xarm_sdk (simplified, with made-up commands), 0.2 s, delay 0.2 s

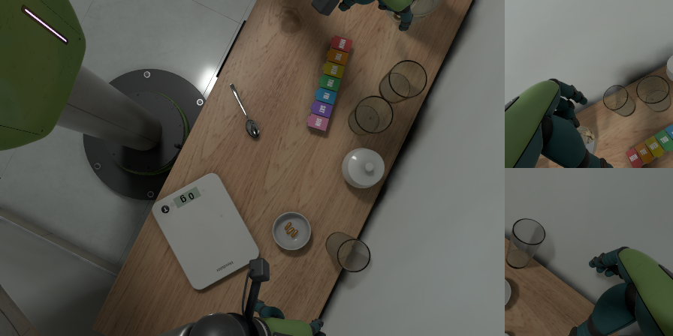R 605 -227 233, 0 0 -100, 100 0 0, 96, tips 15 -12 123, 21 106 124, 4 106 125, -13 107 122, -28 104 102. L 558 300 269, 2 0 -100, -100 -2 -2, 63, tips 15 7 124, 15 -99 125, 6 -44 75, -10 -40 66, -21 -39 60. Camera 470 -39 976, -2 4 -100, 93 36 0
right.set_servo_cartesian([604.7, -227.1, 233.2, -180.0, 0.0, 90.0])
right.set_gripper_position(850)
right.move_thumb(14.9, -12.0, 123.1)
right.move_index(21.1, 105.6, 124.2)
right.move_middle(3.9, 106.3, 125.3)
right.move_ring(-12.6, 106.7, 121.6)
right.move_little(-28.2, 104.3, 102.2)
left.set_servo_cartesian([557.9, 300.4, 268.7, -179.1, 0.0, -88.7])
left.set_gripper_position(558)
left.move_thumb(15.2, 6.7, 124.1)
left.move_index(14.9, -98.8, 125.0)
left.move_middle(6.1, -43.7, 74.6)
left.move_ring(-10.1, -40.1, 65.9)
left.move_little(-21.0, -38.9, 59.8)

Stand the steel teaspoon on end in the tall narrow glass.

right.set_servo_cartesian([604.6, -227.0, 233.2, -180.0, 0.0, 90.1])
left.set_servo_cartesian([525.6, 270.3, 213.1, -173.6, -0.4, -80.3])
left.set_gripper_position(312)
left.move_thumb(15.3, -12.6, 110.2)
left.move_index(16.1, -76.6, 107.1)
left.move_middle(6.1, -43.7, 74.4)
left.move_ring(-10.2, -40.3, 65.8)
left.move_little(-20.6, -38.8, 59.2)
